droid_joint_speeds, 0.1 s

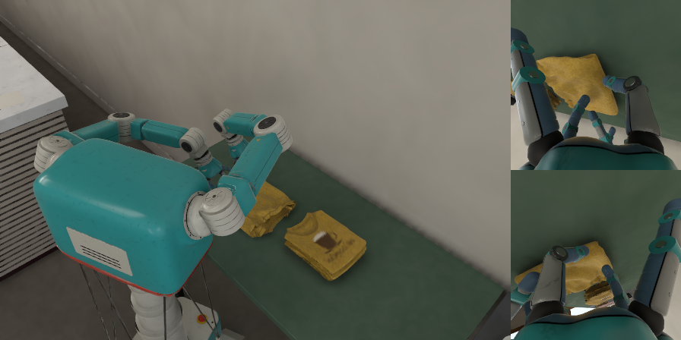R joints 97 25 -99 77 -88 91 -25, 499 -140 870, 3 -44 -90, 6 -90 44, 31, tips 0 -22 123, 96 0 109, 0 22 123, -97 0 108. L joints 72 19 -68 103 69 -70 8, 359 -94 870, 3 -45 -89, -6 89 -45, 31, tips 0 22 123, 97 0 108, 0 -22 123, -96 0 109. Torso joints 403. Base. Camera -571 -660 1929, 67 32 -67, 42 -91 -1

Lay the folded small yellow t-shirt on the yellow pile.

[-0.03, -0.11, -0.06, -0.15, 0.02, 0.10, 0.18, 0.75, 0.000, 0.000, 0.000, 0.000, 0.000, 0.000, 0.000, 0.000, 0.000, 0.000, 0.000, 0.000, -0.11, 0.07, -0.01, 0.01, 0.03, 0.18, -0.35, 0.75, 0.000, 0.000, 0.000, 0.000, 0.000, 0.000, 0.000, 0.000, 0.000, 0.000, 0.000, 0.000, 0.000, 0.000, 0.000, 0.00]
